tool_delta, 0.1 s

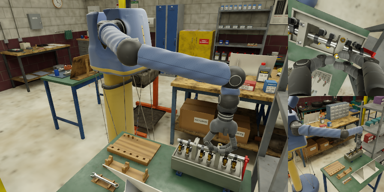R 335 588 678, 0 100 0, 98 1 -20, 0, tips 0 -13 159, 15 14 161, -15 4 157. Camera 763, -1 41 91, 100 2 0

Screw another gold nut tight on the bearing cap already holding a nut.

R502498502500500548500t500508495i500490495m500500500
